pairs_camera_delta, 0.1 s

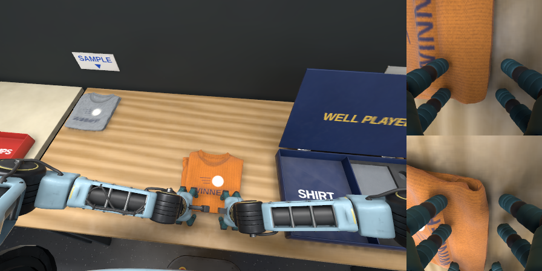R 82 254 688, -14 27 95, -10 95 -29, 51, tips 18 -35 131, 19 33 131, -19 34 131, -19 -34 131. L -47 244 695, 21 31 93, -10 95 -29, 52, tips 19 35 131, 19 -34 131, -19 -35 131, -19 33 131. Base. Head 6 54. Camera 1536, 0 -58 -81

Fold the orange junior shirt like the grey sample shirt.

R: position x=-1 y=+7 z=-5 rotation rx=-2.0 ry=-0.2 rz=+0.1 thumb thumb_x=+0 thumb_y=+1 thumb_z=+0 index index_x=+0 index_y=+1 index_z=+0 middle middle_x=+0 middle_y=-1 middle_z=+0 ring ring_x=+0 ring_y=+0 ring_z=+0 | L: position x=-1 y=+7 z=-6 rotation rx=-2.0 ry=-0.2 rz=+0.2 grip=-2 thumb thumb_x=+0 thumb_y=-1 thumb_z=+0 index index_x=+0 index_y=+0 index_z=+0 middle middle_x=+0 middle_y=+2 middle_z=+0 ring ring_x=+0 ring_y=+2 ring_z=+1 | base forward=+0 left=+0 turn_left=+0.0 | head pan=+0.0 tilt=-0.1
